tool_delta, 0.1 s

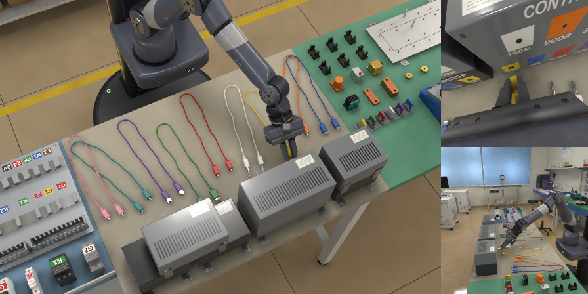R 244 1451 753, 28 77 -57, -90 0 -45, 15. Base. Camera 1503, 2 88 48, 100 -2 0

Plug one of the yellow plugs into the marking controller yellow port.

R503500502500500500485 B500500500
